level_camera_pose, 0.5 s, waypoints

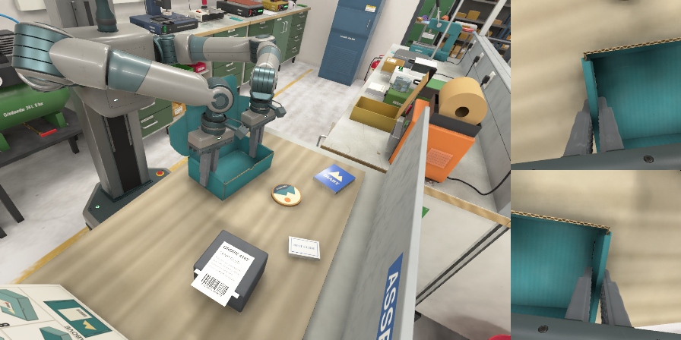R -79 534 573, -8 99 -10, -62 -13 -77, 13. L 63 546 749, 1 100 -1, -64 0 -77, 9. Base. Camera 584, 8 64 76, 99 -12 0
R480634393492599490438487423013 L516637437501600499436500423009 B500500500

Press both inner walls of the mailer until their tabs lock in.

R481635393499600499437498422005 L516641437500600500437500423004
